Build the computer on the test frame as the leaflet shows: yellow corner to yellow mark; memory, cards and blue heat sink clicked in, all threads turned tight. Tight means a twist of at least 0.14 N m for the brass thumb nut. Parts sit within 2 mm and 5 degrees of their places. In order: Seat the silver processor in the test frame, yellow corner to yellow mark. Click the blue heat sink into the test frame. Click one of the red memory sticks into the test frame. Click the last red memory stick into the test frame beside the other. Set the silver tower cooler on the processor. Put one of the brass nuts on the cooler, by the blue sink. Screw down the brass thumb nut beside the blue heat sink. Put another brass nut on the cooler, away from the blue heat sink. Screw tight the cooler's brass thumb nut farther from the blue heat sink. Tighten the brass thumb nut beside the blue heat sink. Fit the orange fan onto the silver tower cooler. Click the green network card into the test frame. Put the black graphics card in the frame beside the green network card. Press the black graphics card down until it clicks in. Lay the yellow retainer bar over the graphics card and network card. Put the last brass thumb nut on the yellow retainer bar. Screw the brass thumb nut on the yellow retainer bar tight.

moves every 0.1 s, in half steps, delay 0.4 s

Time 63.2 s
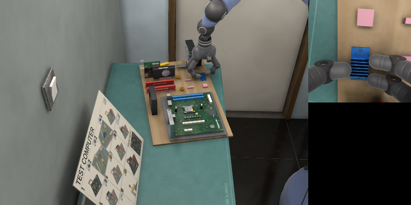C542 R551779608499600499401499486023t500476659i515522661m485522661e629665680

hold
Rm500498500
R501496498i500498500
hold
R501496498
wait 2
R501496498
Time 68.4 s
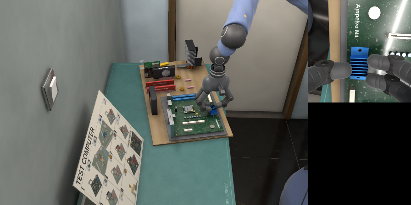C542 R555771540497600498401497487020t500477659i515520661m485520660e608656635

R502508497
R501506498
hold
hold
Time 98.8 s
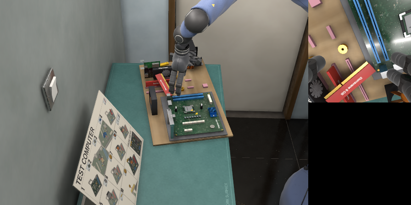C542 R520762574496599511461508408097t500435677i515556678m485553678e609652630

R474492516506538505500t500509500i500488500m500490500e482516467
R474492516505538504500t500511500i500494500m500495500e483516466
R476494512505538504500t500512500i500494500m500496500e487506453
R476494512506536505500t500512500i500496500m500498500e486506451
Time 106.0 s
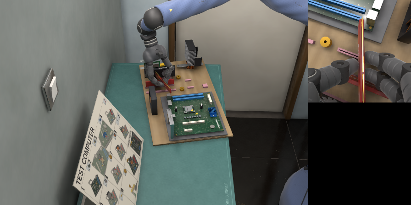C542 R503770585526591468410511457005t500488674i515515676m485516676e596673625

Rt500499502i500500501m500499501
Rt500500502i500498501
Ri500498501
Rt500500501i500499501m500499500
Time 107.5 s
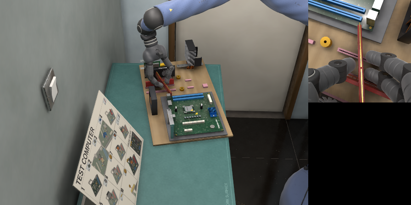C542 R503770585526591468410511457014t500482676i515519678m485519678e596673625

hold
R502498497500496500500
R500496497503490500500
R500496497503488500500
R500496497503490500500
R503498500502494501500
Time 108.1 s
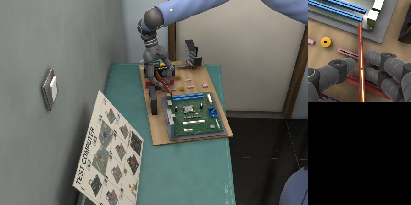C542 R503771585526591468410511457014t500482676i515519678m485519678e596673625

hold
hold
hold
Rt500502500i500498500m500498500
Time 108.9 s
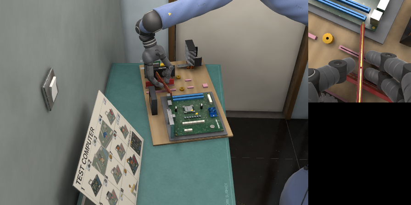C542 R503770585528592471414511450014t500482676i515519678m485519678e595671618

Rt500501500i500499500m500499500
Rt500506497i500495498m500495498
Rt500514493i500489495m500489495
Rt500521489i500484492m500484492
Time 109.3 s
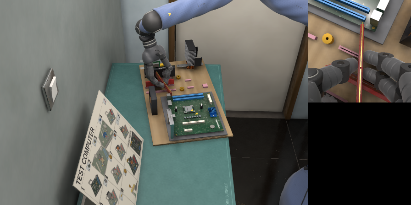C542 R503770585528591471414511450004t500487677i515514679m485514678e595671618

Rt500519490m500485493
Rt500519490i500484493m500484493
hold
hold
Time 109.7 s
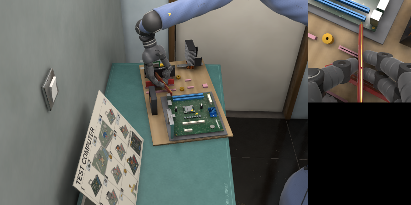C542 R503771585528591471414511450001t500489676i515513678m485513677e595671618

R507480497505500504500
R515464496511498508500
R530462492523498516500
R543472492531496522500
R547478489536496526500
R547480487536496529500
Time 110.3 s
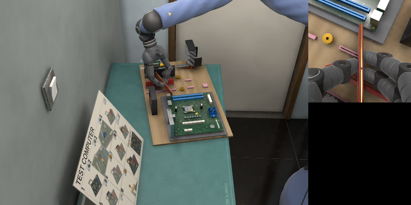C542 R503769585527593474414511450001t500489676i515512678m485513677e597667620

R548480485538496530500
R549482486539496528500e536442484
R549486486537496527500e532446466
R548490488537496527500e525452459
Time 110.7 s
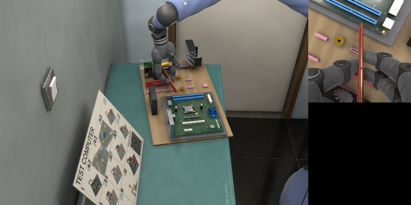C542 R511763584511599496413508450001t500489676i515512678m485513677e606655629

R548494488538496530500e520458448
R548496488538496530500
R548498488539496528500
R548496488536496529500e507474411
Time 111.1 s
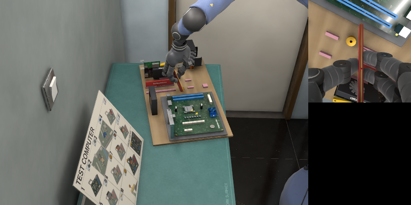C542 R519761583492598520414503450001t500489676i515512678m485513677e613645627

R545500488535496527500e513472393
R540498492530496524500e518472380
R530502492523498516500e510486404
R519504494515500511500e499502443
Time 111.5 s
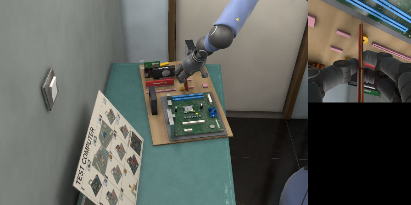C542 R530760581469582548415498447001t500489676i515512678m485513677e618634610

R508504499506500505500e493508475
hold
hold
hold
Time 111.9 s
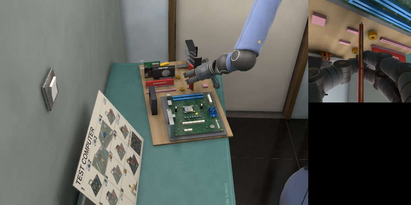C542 R537760580456566561417496444001t500489676i515512678m485513677e621630590

hold
R501498498
hold
R500498497
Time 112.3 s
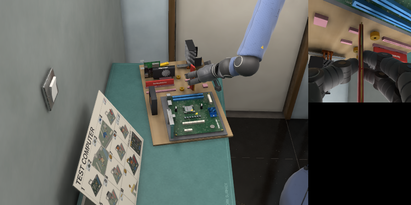C542 R537761580455564562417495444001t500489676i515512678m485513677e621630589

hold
hold
hold
R503498500502500501500
R503504500
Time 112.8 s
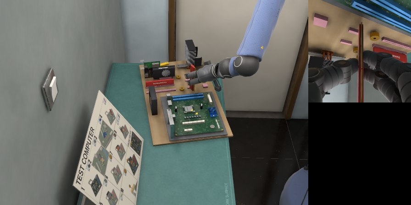C542 R537761580455564562417496444001t500489676i515512678m485513677e621630589

R502508497
R502508497
R501506498
R501504498
R501502498
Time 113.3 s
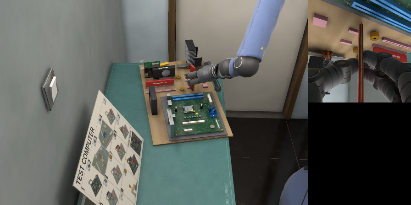C542 R537762580455564562417496444001t500489676i515512678m485513677e620631589

R502502497
hold
R501498498
hold
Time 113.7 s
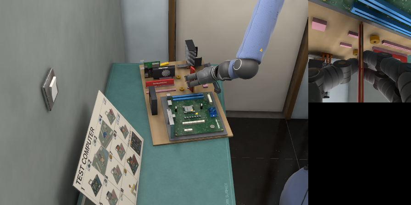C542 R537764580455564562417496444001t500489676i515512678m485513677e619632589

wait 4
Rt500518492m500485494
Rt500509496i500493497m500493497
Rt500499500i500500501m500500501
Rt500498500i500502500m500502500
Rt500497500i500503500m500503500
Rt500497499i500504499m500504499
Rt500493500i500506500m500506500
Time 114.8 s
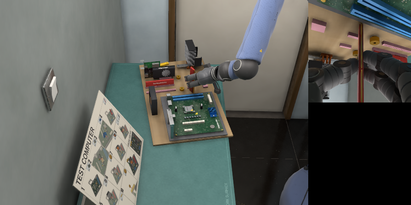C542 R537764580455564562417496444004t500487676i515514678m485514678e619632589

R504496498i500504500m500504500
Rt500495501
hold
hold
hold
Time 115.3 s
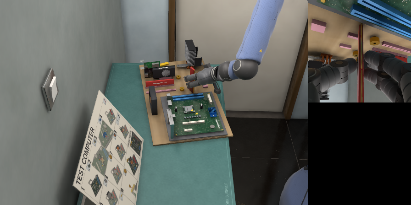C542 R537764580455564562417496444011t500484676i515517678m485517677e619632589

R498496496499504492500t500497500i500503500m500503500
R494496495494508484500
R494496498486508482500
R499494502480504483500
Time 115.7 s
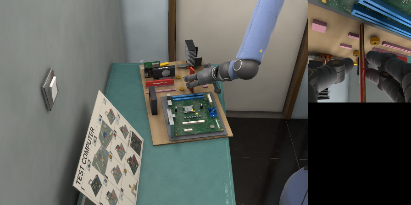C542 R537764580455564562417496444018t500479676i515520678m485520678e619632589

R501492506474500484500
R499492504470500483500
R499492502467500481500
R499494502468500479500e506512591
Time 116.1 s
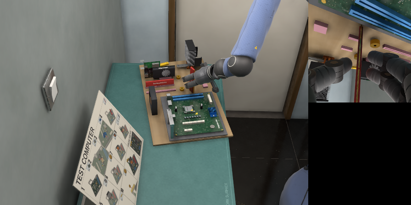C542 R536764580463570561415501448023t500476676i515522678m485522678e618633593

R499494502470500481500
R498492503468500482500
R498494503468500482500e493540599
R498496506468500482500e484558602
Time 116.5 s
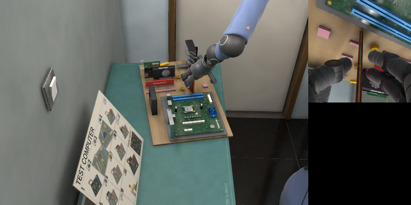C542 R536764580473585545415501448024t500476676i515522678m485522678e620633612

R499498504470500481500
R499496504470502481500
R499494502468502482500
R498496503468500482500
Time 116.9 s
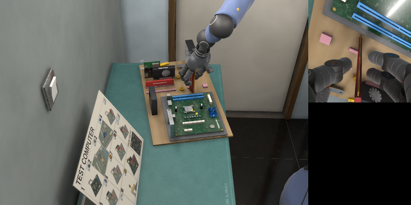C542 R536763581488597521415501447024t500476676i515522678m485522678e620640636

R496498505468500479500
R498500503468500479500
R499498504470500481500
R499498504468500482500
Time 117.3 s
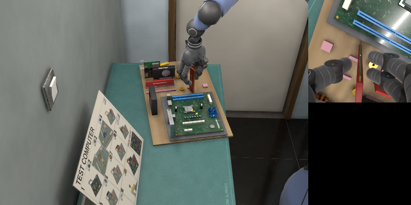C542 R536762582501600499415500448024t500476676i515522678m485522678e620649650

R498498503468500482500
R498500503470502481500e487548528
R499500504470502481500
R499500504470500481500
